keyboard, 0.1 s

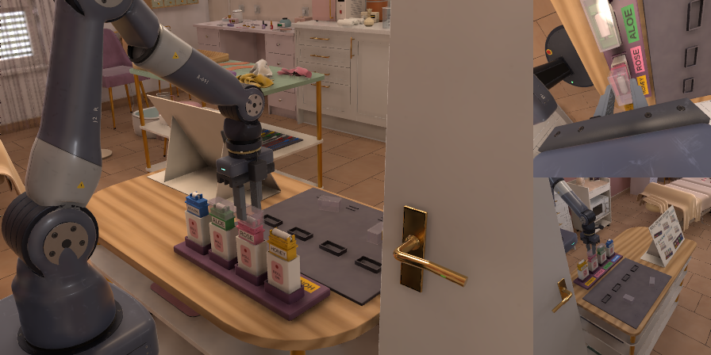R -59 473 985, 0 100 0, 73 0 69, 29. Base. Camera 647, -2 38 93, 100 5 0

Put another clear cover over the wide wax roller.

> f4 x29
